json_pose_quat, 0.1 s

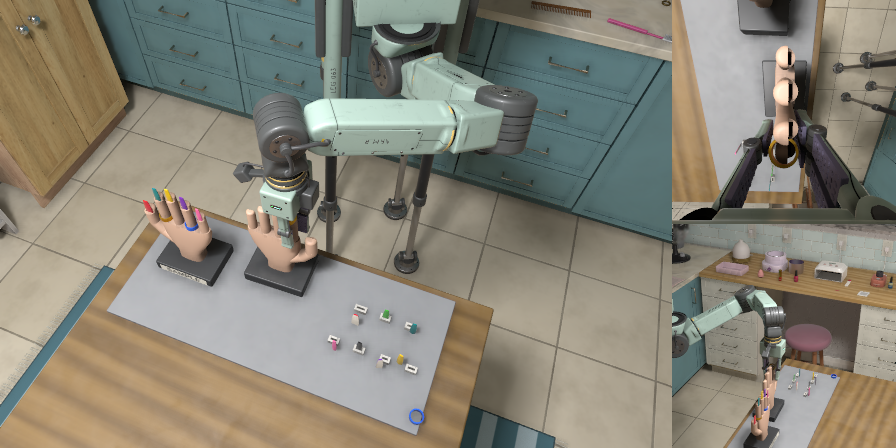R 628 -238 160, 0 0 -100, -92 40 0, 27. Camera 1144 -201 919, -57 4 -82, 6 100 1
{"arm": {"position": [0.628, -0.238, 0.160], "rotation": [0.000, 0.549, -0.836, -0.001], "gripper": 0.027}}

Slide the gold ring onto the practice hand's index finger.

{"arm": {"position": [0.628, -0.238, 0.161], "rotation": [0.000, 0.550, -0.835, 0.000], "gripper": 0.036}}
